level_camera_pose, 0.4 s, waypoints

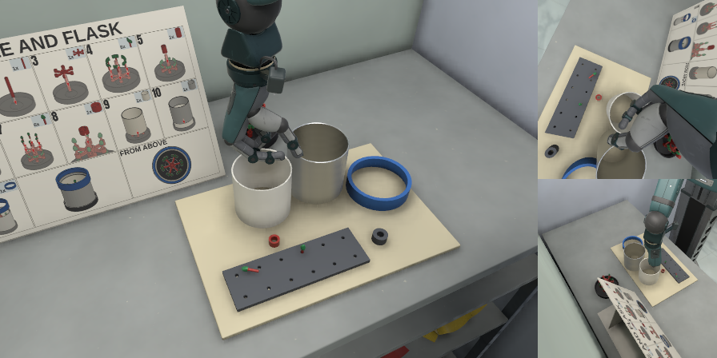R 11 443 479, 61 79 -1, -79 61 0, 9, tips 21 16 125, 20 40 114, 6 40 64. Base. Camera 573, 0 72 70, 100 1 0
R503611370561579499421561500009t500500500i500500500m500500500 B500500500

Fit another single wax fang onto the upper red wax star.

R505615359546579539441561447009
